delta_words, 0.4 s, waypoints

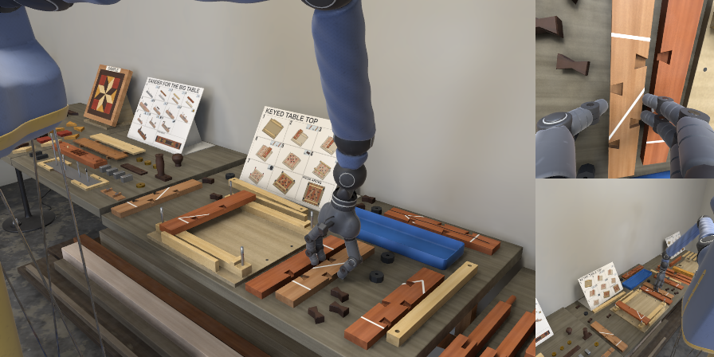R 146 688 1123, -13 98 12, -71 -18 69, 55, tips 0 -39 177, 15 38 178, -15 38 178. Base. Camera 724, -1 37 93, 100 2 0

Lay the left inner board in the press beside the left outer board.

R left 1 down 3 tipaway 0 close 22t500508500i500493500m500493499 B500500500
